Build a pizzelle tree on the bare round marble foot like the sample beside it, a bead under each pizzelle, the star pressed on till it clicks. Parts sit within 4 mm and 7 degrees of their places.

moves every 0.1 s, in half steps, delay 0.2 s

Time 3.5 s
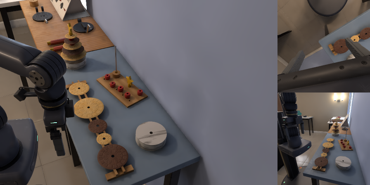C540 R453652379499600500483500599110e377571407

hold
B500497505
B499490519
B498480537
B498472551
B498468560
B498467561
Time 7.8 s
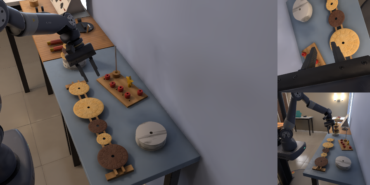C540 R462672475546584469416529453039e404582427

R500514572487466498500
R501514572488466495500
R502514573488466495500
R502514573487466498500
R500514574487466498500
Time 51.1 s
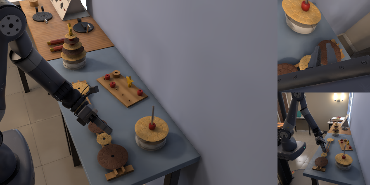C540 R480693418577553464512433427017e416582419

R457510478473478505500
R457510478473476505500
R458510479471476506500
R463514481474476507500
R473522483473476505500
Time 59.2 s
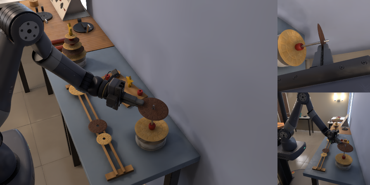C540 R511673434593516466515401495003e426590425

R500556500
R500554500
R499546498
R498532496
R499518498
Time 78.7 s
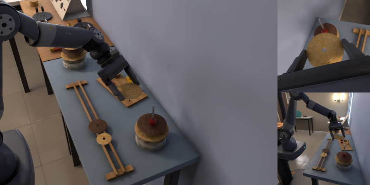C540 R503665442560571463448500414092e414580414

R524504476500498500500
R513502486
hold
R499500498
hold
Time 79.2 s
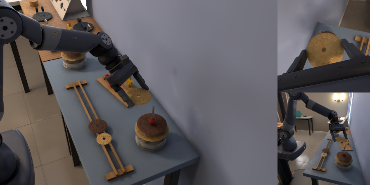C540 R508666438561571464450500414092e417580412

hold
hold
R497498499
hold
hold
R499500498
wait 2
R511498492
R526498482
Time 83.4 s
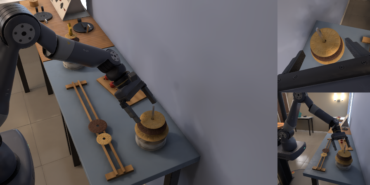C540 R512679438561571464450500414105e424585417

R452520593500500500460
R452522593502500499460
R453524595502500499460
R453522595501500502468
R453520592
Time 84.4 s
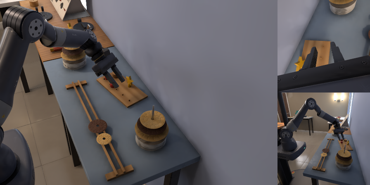C540 R485690490561571464449500414037e417601448

R462528579
R477532555
R497534524
R506526503
R504510495
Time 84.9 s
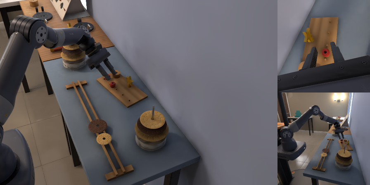C540 R478699508561571464449500414037e415615460

hold
hold
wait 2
R501512497
R503526496
R503534496
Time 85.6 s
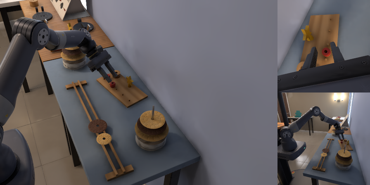C540 R478700508561571464449500414037e415616461

R501534497
R501528497
R501516497
R499504498
hold
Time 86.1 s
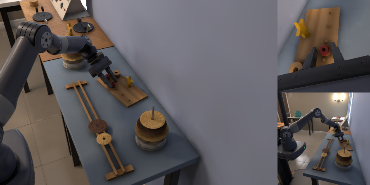C540 R479709507561571464449500414037e417620463

R499498498500500500483
hold
hold
hold
hold
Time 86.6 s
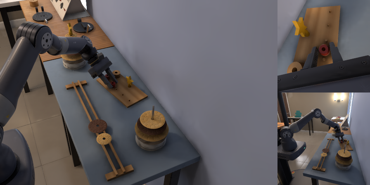C540 R479710508561571464449500414026e417620463

hold
R498496496
R498484496
R500466496
R507442483
R515426465
R527430443
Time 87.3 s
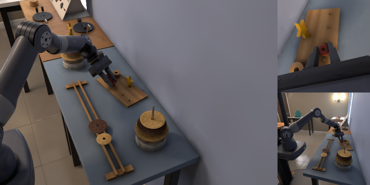C540 R479705507561571464450500414025e416616460

R534442426
R540450416
R539452414
R540452413
R540452416
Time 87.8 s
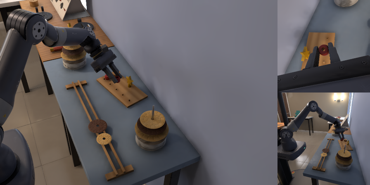C540 R489687487561571464450500414025e418599445

R540452416
R539450414
R539452414
R540452416
R541452415
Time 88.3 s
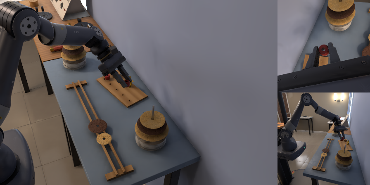C540 R499676467561571464450500414025e419588429

R540454416
R538456417499500498500
R534462423
R529478435
R523492449
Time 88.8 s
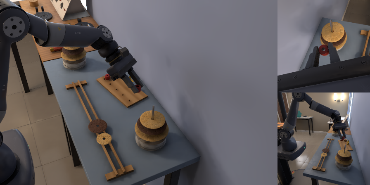C540 R510664445561571464450500414025e418581415

R518502461
R512504471
R507502483
hold
hold
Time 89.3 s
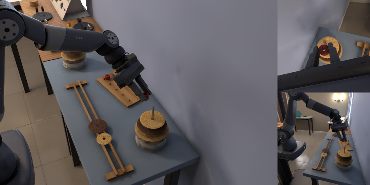C540 R515663434561571464450500414025e419580411

hold
R511498492
R522498486
R529502482
R527504483
R519508488
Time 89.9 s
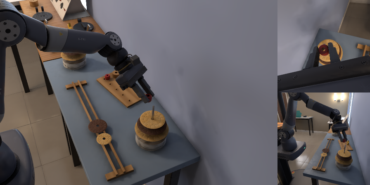C540 R519663432561571464450500414025e421581411

R508510494
R503514496
R498518496
R498526496
R499532498
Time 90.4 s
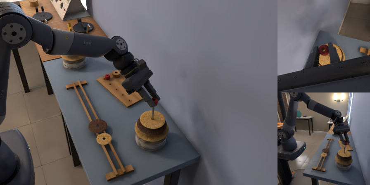C540 R522666430561571464450500414025e424583411

R499540498
R499544498
R499544498
R499544498
R499532498
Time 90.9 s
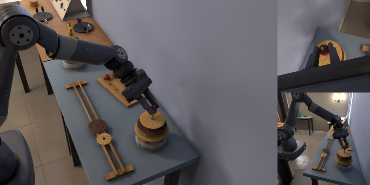C540 R522678430561571464450500414025e428586414

R499518498
R499508498
hold
hold
R499498498500500500511
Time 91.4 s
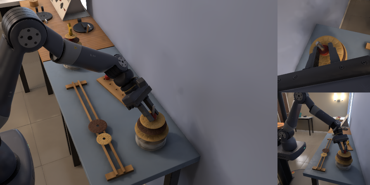C540 R522683430561571464450500414025e430587415

hold
hold
hold
hold
hold
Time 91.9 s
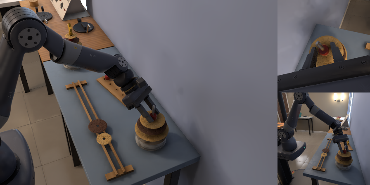C540 R522683430561571464450500414036e430587415

R494492501
R487482505
R471470513
R450460526
R429470528500502500540
R416502521500506500540
R411528515500508500540
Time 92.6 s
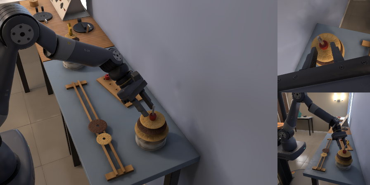C540 R514676434561571464450500414036e422583415

R412538512501508502540
R412540512501510502535
R411542511500510500500
R412544512500508500500
R410544513501508502500
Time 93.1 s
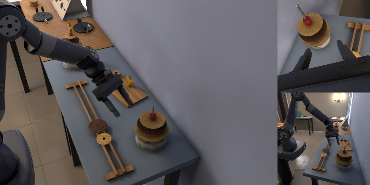C540 R487685439558570459442500418082e415581419

R419544509501508502500
R434548503501508502500
R459546499501508502500
R487536493500506500500
R503524492
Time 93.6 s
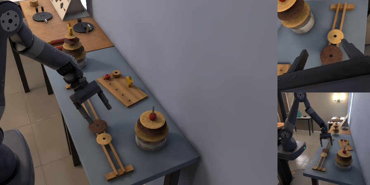C540 R468697441555571455437500423090e412584428

R503510494
hold
hold
hold
hold
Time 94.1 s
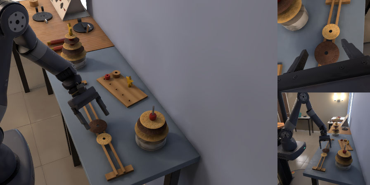C540 R469700440554570454436500423090e413586430

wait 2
R502498499
hold
R501500497
hold
R499502498
R497512499
R497524499
R499534498
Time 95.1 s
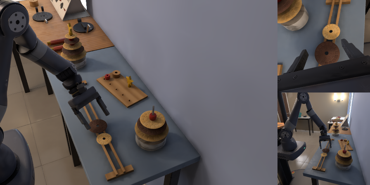C540 R469701440554570454436500423090e414587431

R499536498
R499528498
R499516498
hold
hold
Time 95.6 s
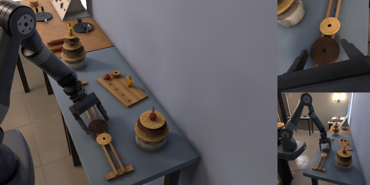C540 R468709440554570454436500423090e417591436

R499498498501500502497
hold
R501500497500500500497
hold
R499498498500500500497
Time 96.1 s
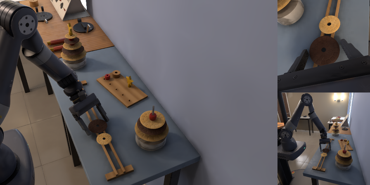C540 R468709440554571454436500423084e417591436

R499498498
R499498498500500500497
hold
R499500498502500499497
hold
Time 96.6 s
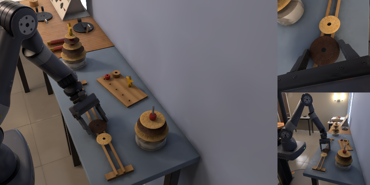C540 R468709440554571454436499423078e417591436

R501500497500500500497
hold
R501496497500500500497
R499486498
R501468497
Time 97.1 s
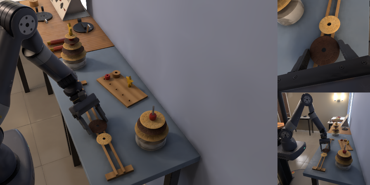C540 R468709440554571454436500423075e417591436

R508442498500500500497
R521420496500498500500
R541418492500496500500
R561424491500492500500
R572428492500492500500
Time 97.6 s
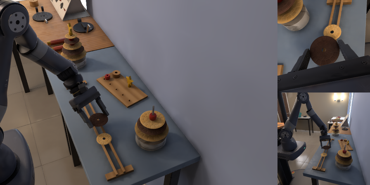C540 R473693440555571455437500422074e412583425

R572428492500492500500
R572426492499490498500
R570428491499490498500
R568432492499492498500
R568436492500492500500
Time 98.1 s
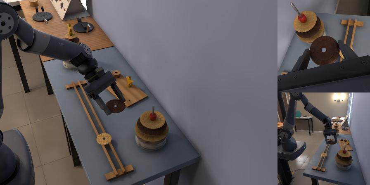C540 R491676438558571460443500418074e412579414

R562460493500492500500
R551486494501494497500
R540500495501496497500
R529502496
R516502496500498500500
